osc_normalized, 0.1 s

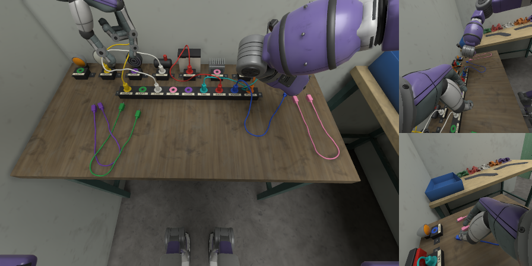R 546 -285 102, 60 -38 -70, -58 -81 -5, 7, tips 15 31 124, 16 63 125, 6 44 74, -10 40 66. L 451 159 264, -23 -11 -97, -42 91 0, 15, tips 15 -26 124, 15 -68 125, 6 -43 74, -10 -40 66. Base. Head 0 62. Camera 155 0 482, 47 0 -88, 0 -100 0

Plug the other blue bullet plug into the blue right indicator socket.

[0.011, -0.010, -0.108, -0.037, -0.008, 0.029, 0.80, 0.000, 0.000, 0.000, 0.000, 0.000, 0.000, 0.000, 0.000, 0.000, 0.000, 0.000, 0.000, 0.000, 0.000, 0.000, 0.000, 0.000, 0.000, 0.70, 0.000, 0.000, 0.000, 0.000, 0.000, 0.000, 0.000, 0.000, 0.000, 0.000, 0.000, 0.000, 0.000, 0.000, 0.000, 0.000, 0.000]
